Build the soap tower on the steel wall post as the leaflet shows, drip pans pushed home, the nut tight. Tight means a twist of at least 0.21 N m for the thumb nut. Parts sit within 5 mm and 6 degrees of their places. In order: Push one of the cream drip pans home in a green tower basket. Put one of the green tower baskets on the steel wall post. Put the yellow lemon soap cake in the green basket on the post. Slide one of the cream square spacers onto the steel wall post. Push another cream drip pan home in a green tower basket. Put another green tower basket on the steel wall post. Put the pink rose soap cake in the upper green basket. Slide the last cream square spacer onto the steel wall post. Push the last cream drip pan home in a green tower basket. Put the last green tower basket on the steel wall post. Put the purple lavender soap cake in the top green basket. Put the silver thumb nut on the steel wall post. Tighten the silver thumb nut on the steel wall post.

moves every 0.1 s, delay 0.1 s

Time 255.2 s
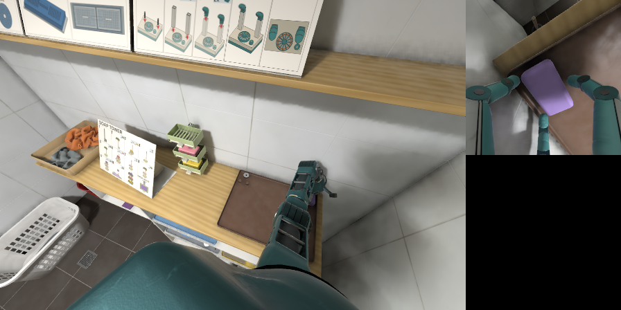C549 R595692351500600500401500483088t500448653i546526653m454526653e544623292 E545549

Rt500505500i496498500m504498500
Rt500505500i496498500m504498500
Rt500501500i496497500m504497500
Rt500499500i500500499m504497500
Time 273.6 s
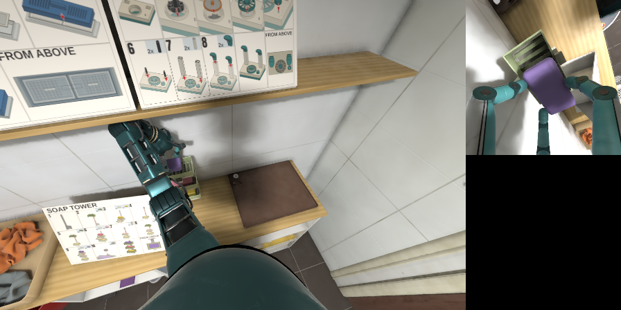C549 R434636360496600505430501429068t500461651i543525652m467519652e459611299 E501549

R505502503
R508504505
R511506507501500500500
R511508507
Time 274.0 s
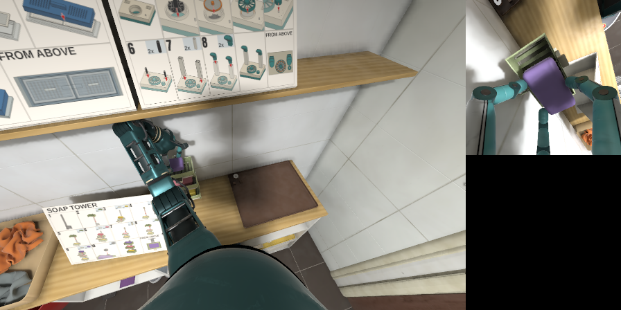C549 R437637361496600505430501429068t500461651i543525652m467519652e460612299 E501549

R508509505
R504509502
R500509500
R499507499
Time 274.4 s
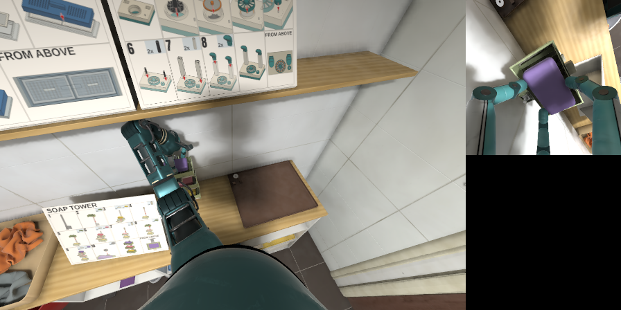C549 R439641363496600506430501429068t500461651i543525652m467519652e462614299 E501549

R500504499
hold
R500500500
hold
hold
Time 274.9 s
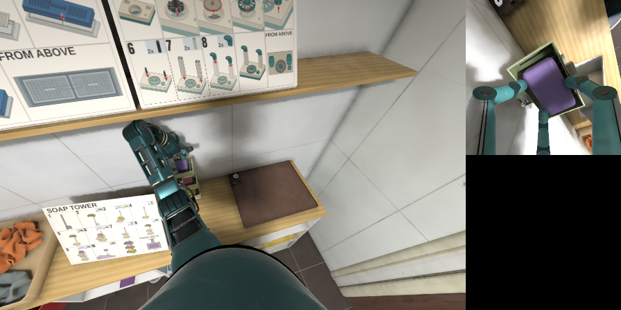C549 R439643363496600506430502429068t500461651i543525652m467519652e463615298 E501549

R500500500i481489497
Rt500502499i486492498m506496498
Rt500494501i495497500m496502501
Rt500488501i501501500m489507501
Rt500487501i502501500m488507501
Rt500490500i503502500m489507500
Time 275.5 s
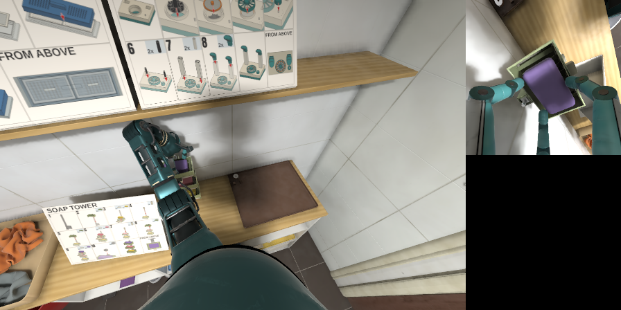C549 R439643363496600506430501429079t500452652i543525652m460523653e463615299 E501549

Rt500496500m495503499
Rt500500501i503502500m499501499
Rt500502500m501499500
R500497499i504502500
R501493498501500500500t500502500i499499501m503498501
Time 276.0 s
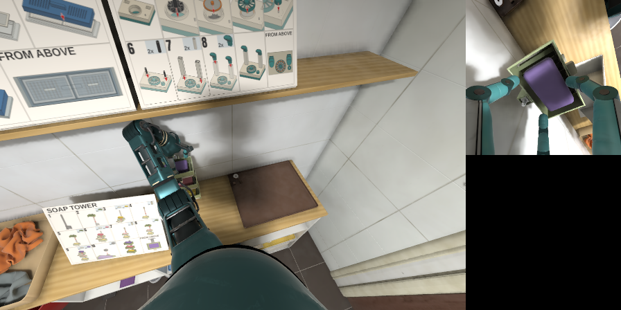C549 R439643363496600506430501429088t500447653i544526652m454527652e463615299 E501549

R505485498504498498500t500507500i492496500m507496500
R512479500506497496500t500512500i490494500m510494500
R525479508510496493500t500512500i490494500m510494500
R538485517513497492500t500512500i490494500m510494500
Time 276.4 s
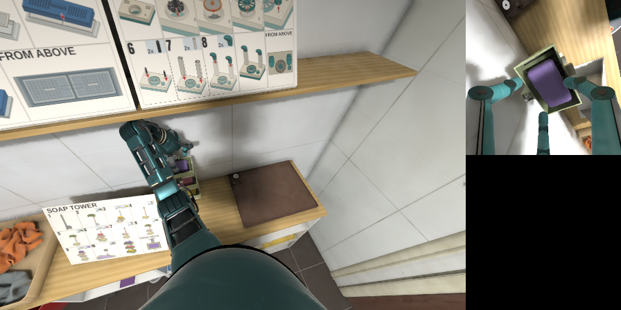C549 R442637363499599511431507427075t500454653i539523653m460523652e463616298 E501549

R548498525510500496500t500512500i490494500m511494500
R552512530504504501500t500502499i497498499m503498499
R547528528497504504500t500507498i492495497m509495497
R537538524493503505500t500503500i497498500m503498500
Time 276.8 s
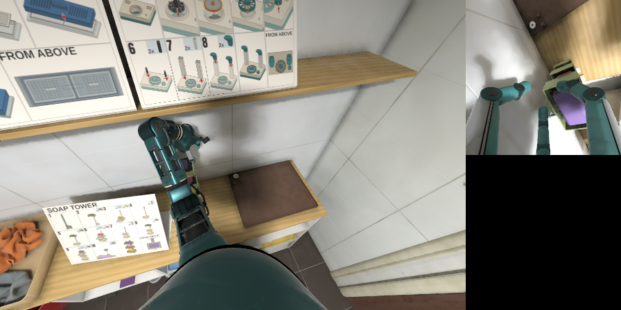C549 R460636373504597523432520429050t500467652i529517652m471517652e472621299 E501549

R525538516492501503500t500503500i496498500m504498500
R515532509493499502500t500507499i492495498m508495498
R507521504495498501500t500499500i500500501m500500501
R504512502t500504499i495497499m505497499
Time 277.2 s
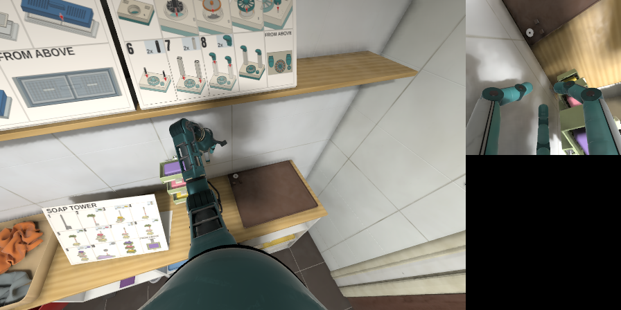C549 R472651380500599512430508429039t500472652i524514651m476514651e480621302 E501549

R502505501499499500500t500497501i504502502m496502502
hold
R500500500500500500500
hold
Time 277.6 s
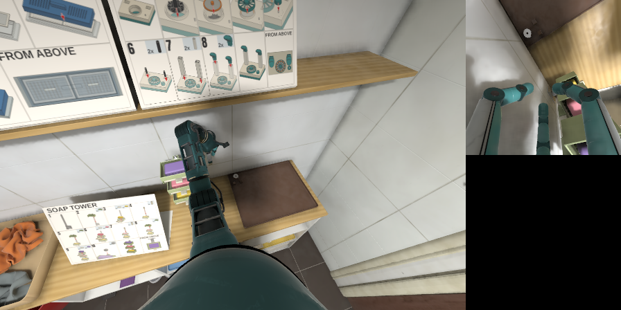C549 R473654380499600509431506427036t500472652i523513652m477513652e482621303 E501549

hold
R499503500e500504500
R500510500e500510500
R500518500e500517500
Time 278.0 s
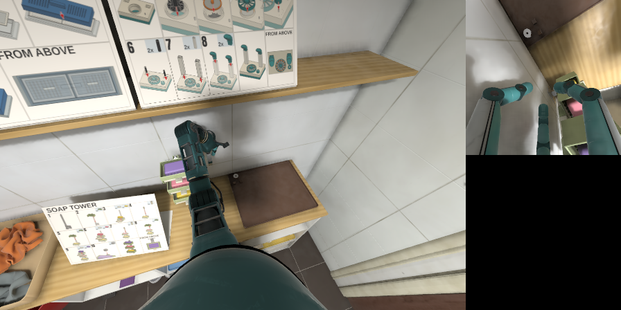C549 R473654380499600510431506428041t500471652i525515653m475514653e482620303 E501549

R500524500e500521499
R500526500e500523499
R500524500e500522499
R500522500e500521500
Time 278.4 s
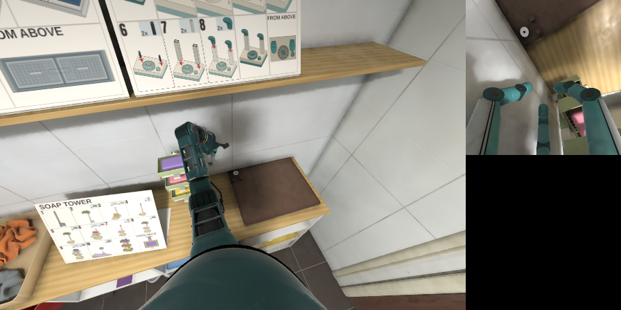C549 R473656380499600510431506428041t500471652i525515653m475514653e482620303 E501549

R500520500e500521500
R500521500e500522500
R500521500e500522500
R500522500e500522500
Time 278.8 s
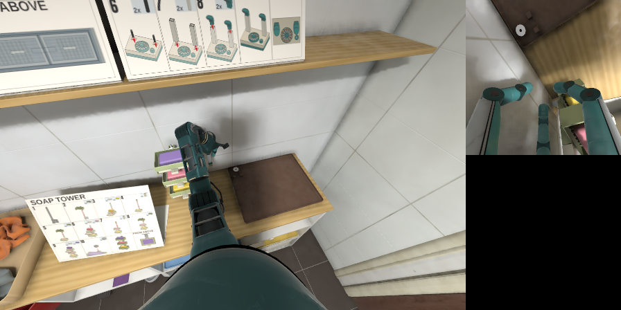C549 R473656380499600510431506428041t500471652i525515653m475514653e482620303 E501549

R500521500e500522500
R500519500e500521500
R500514500e500519501
Re500511501
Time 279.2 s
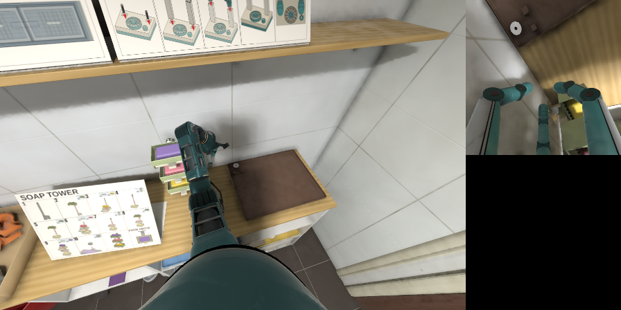C549 R473655380499600510431506428041t500471652i525515653m475514653e482620303 E501549

R500501500
hold
hold
hold
R503502500
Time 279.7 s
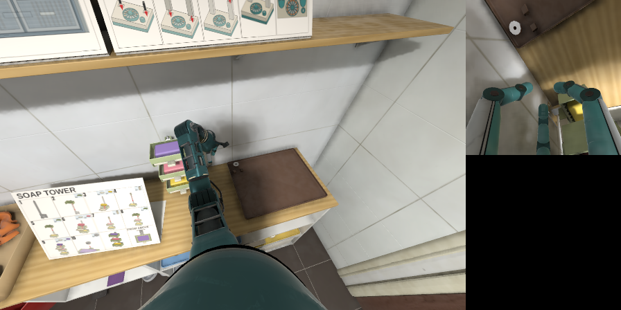C549 R473654380499600510431506428041t500471652i525515653m475514653e481620303 E501549

R507503500
R515506499
R523509499501501500500
R534513500501502501500
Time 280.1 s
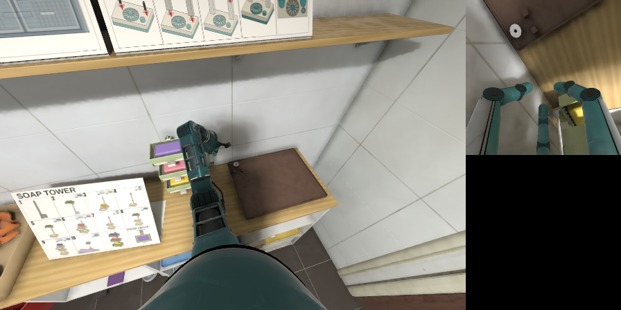C549 R476655380499600510431506428041t500471652i525515653m475514653e483622303 E501549

R542516503
R549521509501501501500
R550524515502501501500
R542525523502501501500
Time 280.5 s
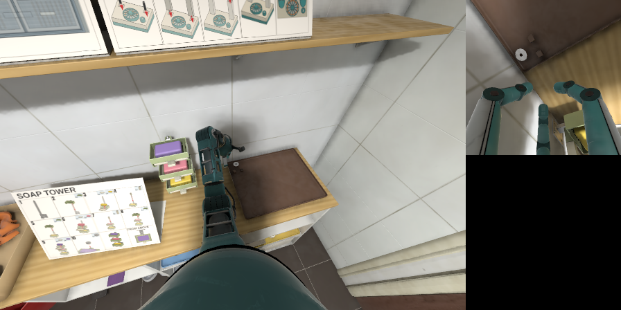C549 R493662382498599511430506429041t500471652i525515653m475514653e492626301 E501549

R531524528502500501500
R518522526
R508519519
R502514510501499500500
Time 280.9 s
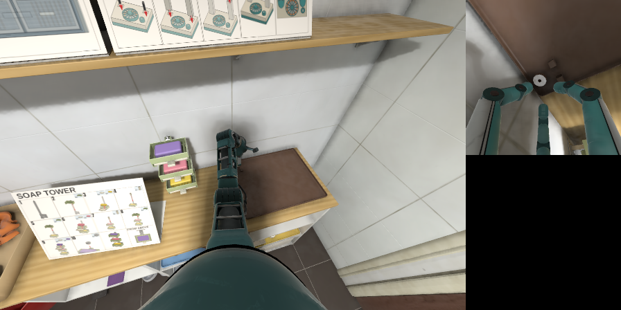C549 R507673392496599512429506429041t500471652i525515653m475514653e499621306 E501549

R500509504
R499504501
R499501500
hold
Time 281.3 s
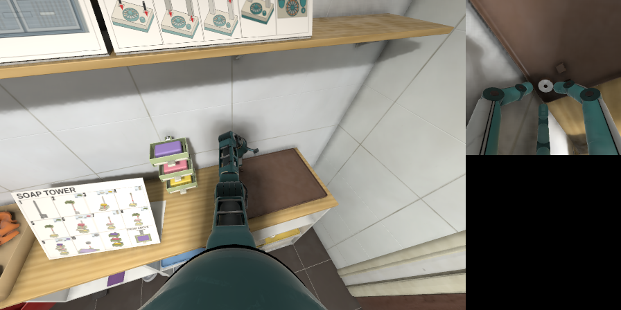C549 R507677395496599513430506429041t500471652i525515653m475514653e500618309 E501549

hold
R500503500
R500506500
R500510499
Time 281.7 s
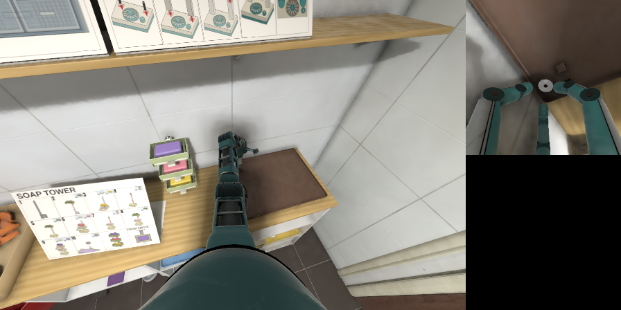C549 R507677395496599513430507429041t500471652i525515653m475514653e500618309 E501549

R500513499
R499515499
R499513500
R500510500
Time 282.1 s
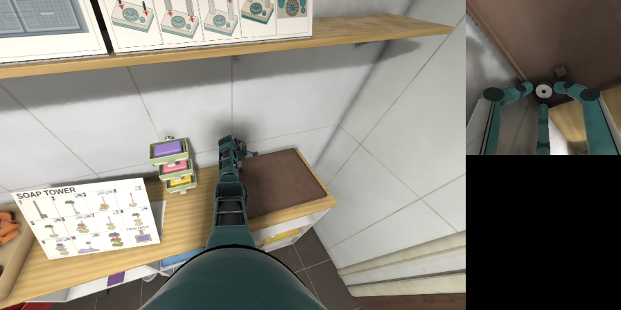C549 R507683394496599513430507429041t500471652i525515653m475514653e500618309 E501549

R500507500
hold
R500501500
Rt500502500i498499500m503498500
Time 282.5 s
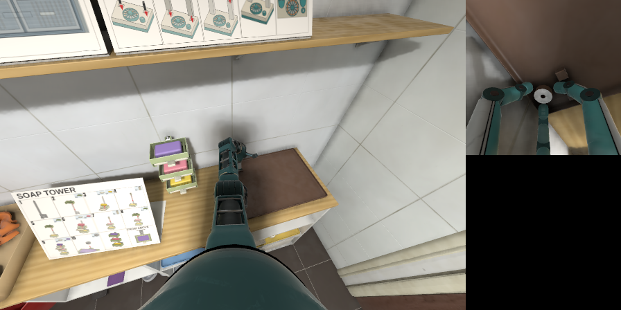C549 R507686394496599513430507429041t500471652i525514652m475514653e500617310 E501549

Rt500504500i496498500m505497500
hold
Rt500504500i496498500m505497500
Rt500504500i496498500m505497500
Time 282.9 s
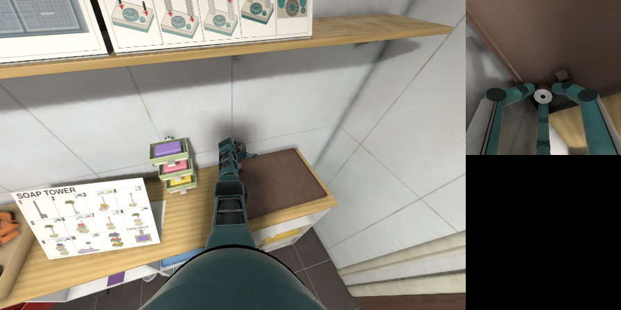C549 R507686394496599513430507429034t500474652i522513652m479512653e500617310 E501549

Rt500504500i496498500m505497500
Rt500504500i499499500m500500499
Rt500501500i497498499m504498498
Rt500505497i492495496m510494495
Rt500508496i487493494m514492493
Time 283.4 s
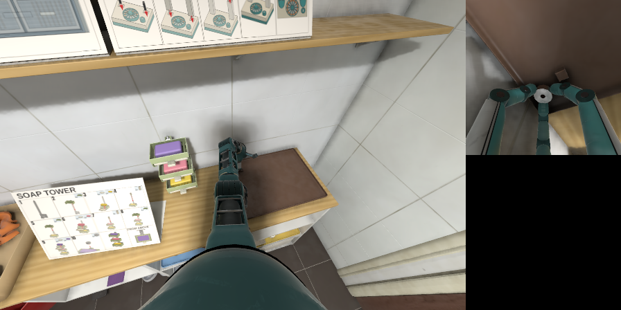C549 R507686394496599513430507429028t500478653i520511653m481511653e500617310 E501549

Rt500507497i490494495m511494495
R500498500i491495496
R500495500
R500490500
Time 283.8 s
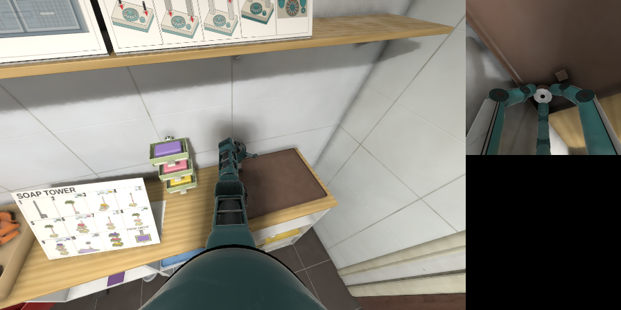C549 R507686394496599513430507429026t500478652i519511652m483510652e500617309 E501549

R500486500
R500482500
R500481500t500507497i490494495m511494495
R500485500t500509496i488493494m512493494
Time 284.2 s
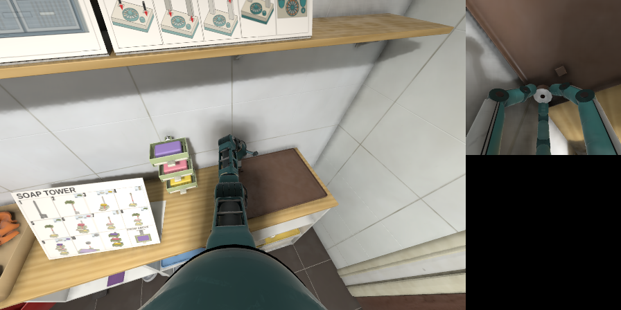C549 R507681394496599513430507429026t500478652i519511652m483510652e500619308 E501549

R500491500t500510496i487492493m514492493
R500496500
hold
R500499500
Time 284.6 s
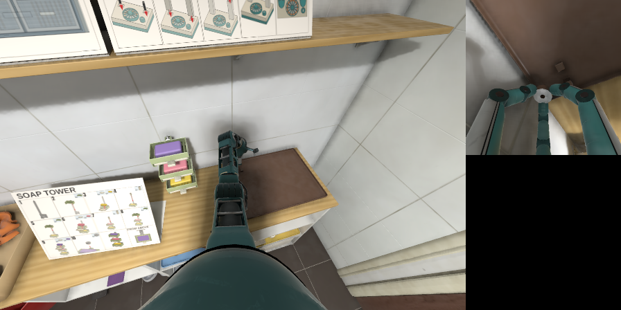C549 R507676394496599513430507429025t500478652i518511652m483510652e500619308 E501549

hold
hold
R499499498500501500500
R497498495
R492495489
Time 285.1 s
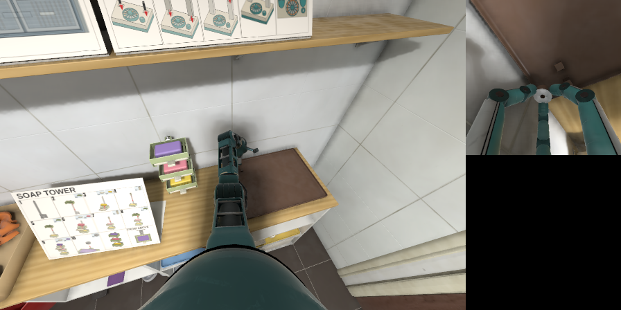C549 R507676394496599513429507429025t500478652i518511652m483510652e500619308 E501549

R486491483499501500500
R477485478498501499500
R469480477498502499500
R461476479499503500500
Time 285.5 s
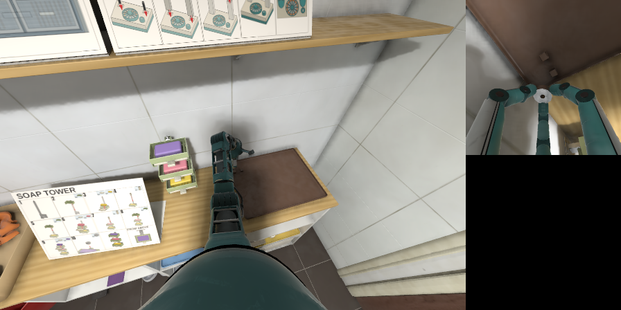C549 R499671386497599512429506430025t500478652i518511652m483510652e496624303 E501549

R455473483499503501500
R454474490499504500500
R456476496500505500500
R464482499500505500500
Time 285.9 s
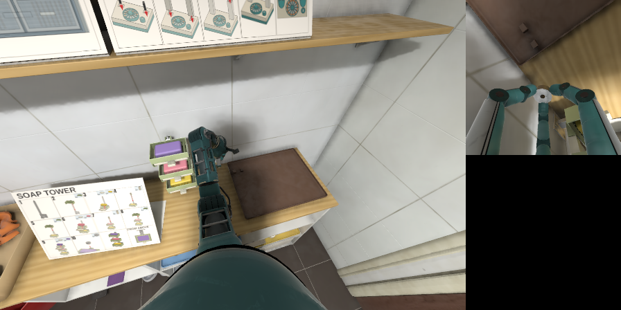C549 R481660380498599512425506434025t500478652i518511652m483510652e487625301 E501549

R473487500500504499500
R483492500500503499500
R491495500
hold
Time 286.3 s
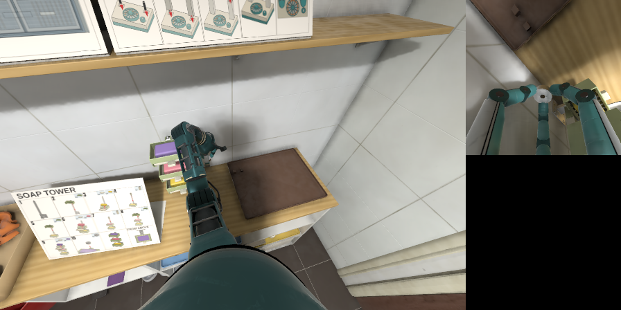C549 R471655380500599513421507439025t500478652i518511652m483510652e480620303 E501549

R499499500
hold
hold
R500498500
R500493500e500493500
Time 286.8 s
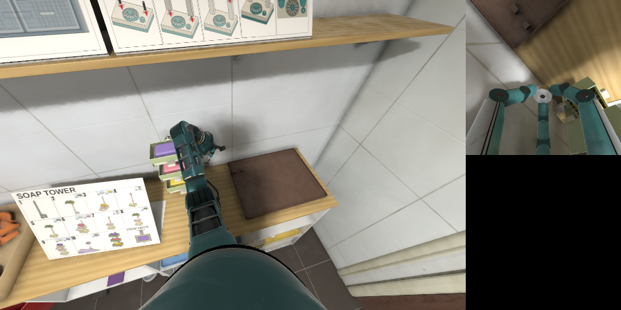C549 R471655380499599512421507439025t500478652i518511652m483510652e479619303 E501549

R500485500e500485500
R500478500e500479500
R500473499e499477501
R500473499e499477501
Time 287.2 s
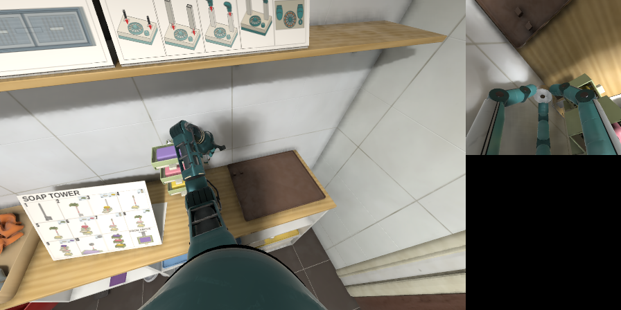C549 R470654380499599512421507439025t500478652i518511652m483510652e479620304 E501549

R500477500e500478500
R500480500e500479500
R501479500e500479500
R501478500e500479500
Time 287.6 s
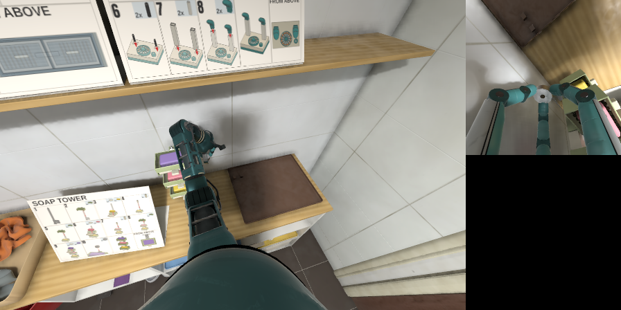C549 R470653380499599512421507439025t500478652i518511652m483510652e479620304 E501549

R500479500m513492494e500479500
R500480500e500479500
R500481500e500479499
R500485500e500480498
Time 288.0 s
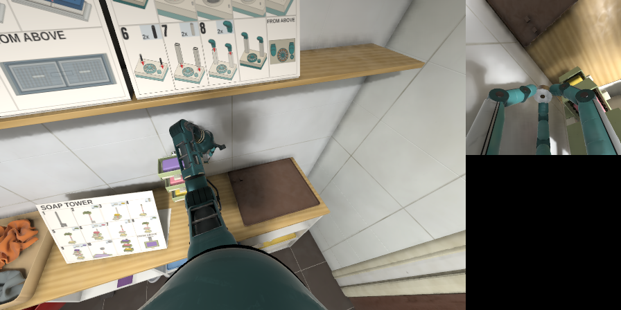C549 R471653380499599512421507439025t500478652i518511652m483510652e479620304 E501549

R500492500
R500498499500501500500
hold
hold
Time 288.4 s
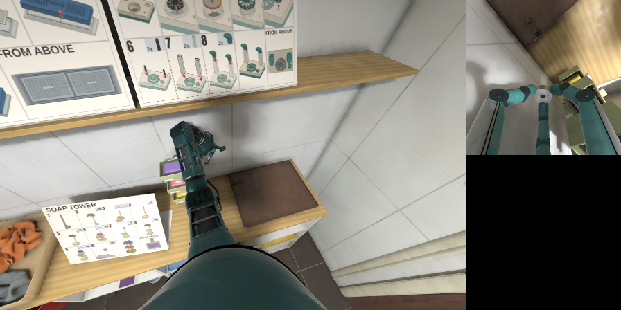C549 R471655380499599512421507439025t500478652i518511652m483510652e479619303 E501549

hold
R500496499
R499492498501500499500
R498484495502501498500
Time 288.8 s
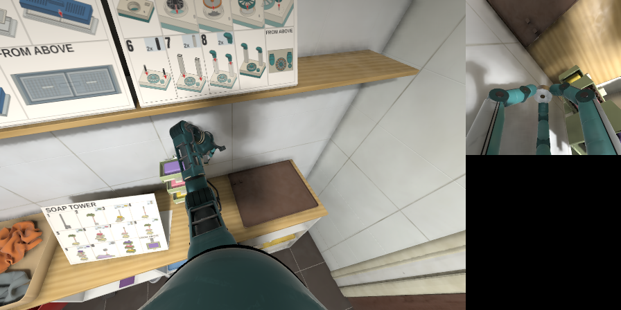C549 R471655380499599512421507439025t500478652i518511652m483510652e479619303 E501549

R496477492502503498500
R490468488503503497500
R483462484504503496500
R470463481504500496500
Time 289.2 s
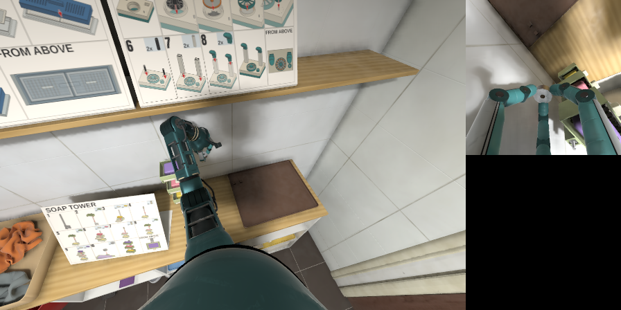C549 R468645377503599516419512442025t500478652i518511652m483510652e476619303 E501549

R458469479503497496500
R447481480501493497500
R443493483498491500500i488492494m513491494
R446502490495491503500i488492494m513491494
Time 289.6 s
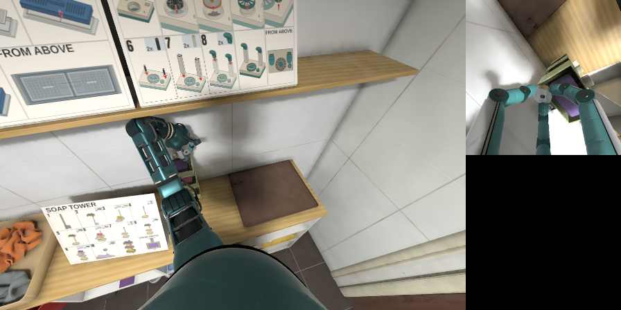C549 R449633368507598521424519438025t500478652i518511652m483510652e465616300 E501549

R453506497493492505500i488492494m513491493
R465506504494494505500i488492494m513491493
R476504510496496504500i488492494m513491493
R486502510498498503500i488492494m513491493
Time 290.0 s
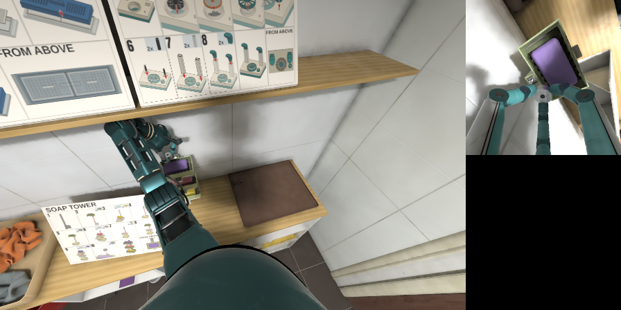C549 R432635367501599514429510430025t500478652i519511652m483510653e457608300 E501549

R493499508i488492494m513491493
Ri488492494m513491493
Ri488492494m513491493
Ri488492494m513491493
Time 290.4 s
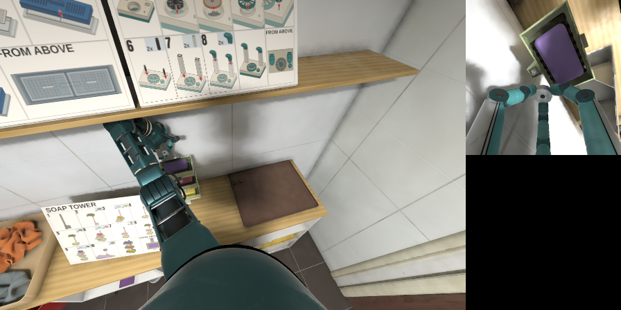C549 R428635370498599512430507429025t500478652i519511652m483510653e455602302 E501549

Ri488492494m513491493
Ri488492494m513491493
R502500501i488492494m513491493
R506501502i488492494m513491493
R512501505i488492494m513491493
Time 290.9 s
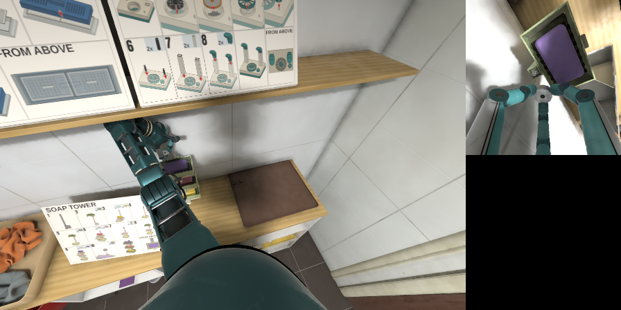C549 R429635370498599512430507429025t500478652i519511652m483510653e455603302 E501549

R516501507i488492494m513491493
R517502507i488492494m513491493
R514503505i488492494m513491493
R509503503i488492494m513491493
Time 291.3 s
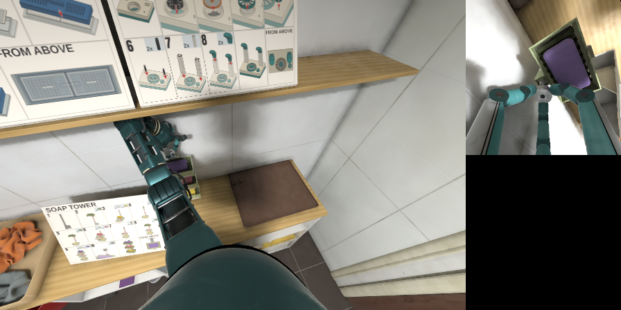C549 R435636373498599512430507429025t500478652i519511652m483510653e458605303 E501549

R504503501i488492494m513491493
Ri488492494m513491493
Ri488492494m513491493
Ri488492494m513491493
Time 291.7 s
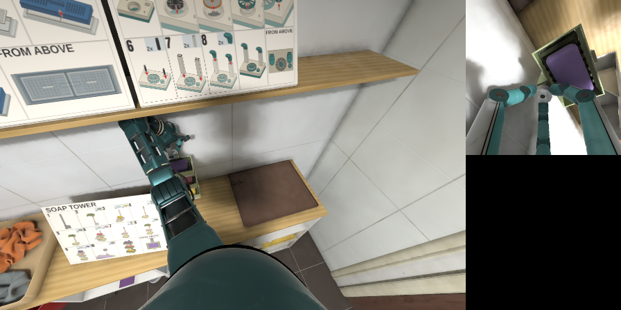C549 R436637373498599512430507429025t500478652i519511652m483510653e460606304 E501549

Ri488492494m513491493
Ri488492494m513491493
R500502500i488492494m513491493
R500504500i488492494m513491493
R500506499i488492494m513491493
R500506500i488492494m513491493
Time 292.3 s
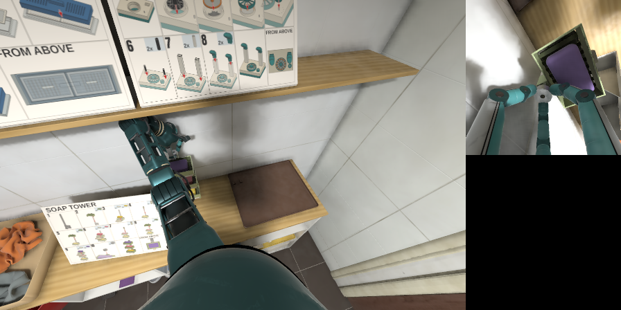C549 R436638373498599512430507429025t500478652i519511652m483510653e460606303 E501549

R500506500i488492494m512491493
R500500500500500500500i488492494m512491494
Ri488492494m512491494
Ri488492494m512491494
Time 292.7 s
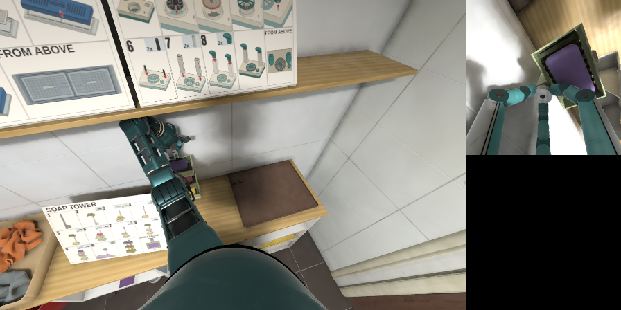C549 R436638374498599512430507429025t500478652i518511652m483510652e460607304 E501549

Ri488492494m512491493
Ri488492494m512491493
Ri488492494m512491493
Ri488492494m512491494
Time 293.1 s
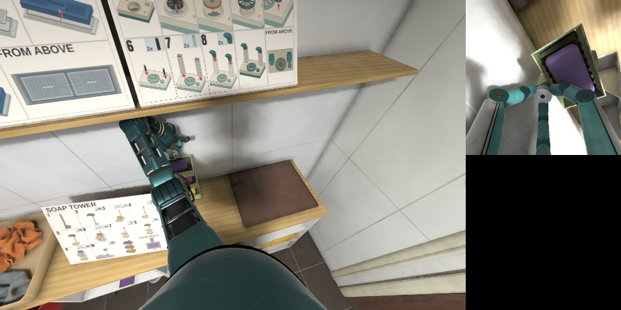C549 R436638373498599512430507429025t500478652i518511652m483510652e460607303 E501549

R499499500i488492494m512491494
R499497500i488492494m512491494
R500496500i488492495m512490494
R500495500i488492494m512490493
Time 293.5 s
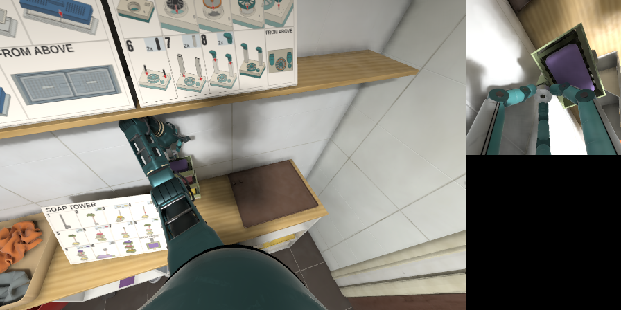C549 R436638373498599512430507429025t500478652i518511652m483510652e460607303 E501549

Ri488492494m512490494
Ri488491494m512490494
Ri488491494m512490494
Ri488491494m512490493
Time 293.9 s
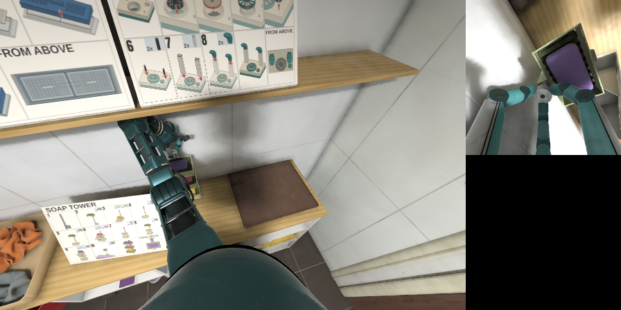C549 R436637373498599512430507429025t500478652i519511652m483510653e460606303 E501549

Ri488491494m512490493
R501500500499500501500i488491494m512490493
Ri488491494m512490494
R501500500498500501500i488491494m512490494
